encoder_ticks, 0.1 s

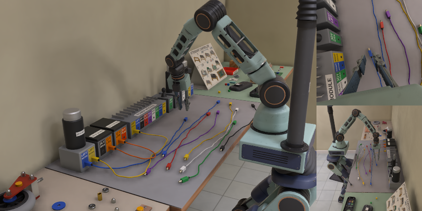R joints -19 37 -41 106 5 37 67, 504 -211 87, 3 -37 -93, -100 -8 0, 26. Torso joints 307. Base. Camera -226 1261 661, 48 -81 -33, -86 -50 -3
1837,2468,1579,3253,2105,2469,2808,26,307,0,0,2048

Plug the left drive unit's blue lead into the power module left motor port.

1852,2478,1573,3243,2109,2472,2812,26,307,0,0,2048
